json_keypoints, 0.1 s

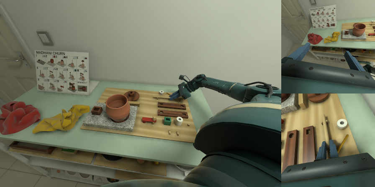R 469 -525 30, 46 54 -71, 77 -64 1, 12. L 305 306 402, 79 -34 -52, -56 -74 -37, 110. Base. Head -32 39. Camera 102 -46 520, 66 -42 -63, -54 -84 0
{"right": {"points": [414.3, -590.2, 114.7, 457.0, -515.3, 29.8, 481.1, -535.5, 30.0]}, "left": {"points": [210.6, 346.9, 464.2, 268.8, 258.1, 378.5, 341.5, 354.7, 426.3]}, "base": [0.0, 0.0, 0.000], "head": [-0.565, 0.676]}

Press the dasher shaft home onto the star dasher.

{"right": {"points": [414.3, -590.3, 115.1, 461.5, -519.1, 30.1, 476.8, -532.0, 30.3]}, "base": [0.1, 0.2, 0.000]}
